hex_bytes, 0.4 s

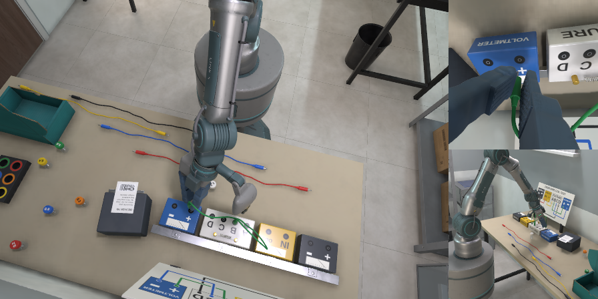R -54 728 175, -21 90 -38, 78 -8 -62, 10. Base. Camera 830, 4 91 42, 100 -4 0

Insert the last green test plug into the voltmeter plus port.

80C80181C800800800EEC800800800
